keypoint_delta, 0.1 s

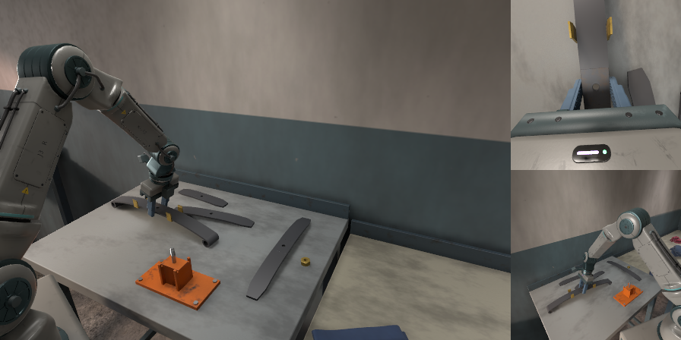R -325 522 894, -27 95 18, 55 -1 83, 42. Base. Camera 575, -1 41 91, 100 3 0

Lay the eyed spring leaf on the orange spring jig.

R500501500505500509494500492 B500500500
